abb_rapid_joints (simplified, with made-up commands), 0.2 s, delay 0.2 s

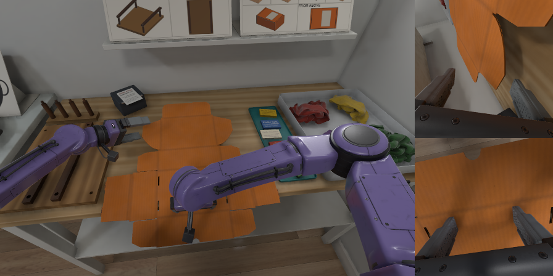R joints 92 23 77 118 -81 -96 128, 402 -3 831, 26 0 -96, 1 100 0, 94. L joints 72 53 99 82 -35 -33 8, 674 165 918, 54 -76 -37, 18 53 -83, 94. Torso joints 685. Base. Head -7 46. Camera 130 -10 1402, 69 -8 -72, -12 -99 0
T_ROB_R: MoveAbsJ [91.9,22.6,76.8,117.8,-80.7,-96.0,127.8], v10, fine, tool0;
T_ROB_R: g_MoveTo 93.9;
T_ROB_L: MoveAbsJ [71.5,52.8,99.1,82.2,-34.7,-33.3,8.2], v10, fine, tool0;
T_ROB_L: g_MoveTo 94.0;
Set_torso [684.8];
Set_base [0.0,0.0,0.0];
Set_head [-7.0,45.7];

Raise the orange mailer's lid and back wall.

T_ROB_R: MoveAbsJ [91.8,22.7,76.7,117.7,-80.9,-95.8,127.6], v10, fine, tool0;
T_ROB_R: g_MoveTo 94.0;
T_ROB_L: MoveAbsJ [71.4,46.7,98.8,77.4,-35.7,-30.7,5.7], v150, fine, tool0;
Set_head [-7.1,45.7];
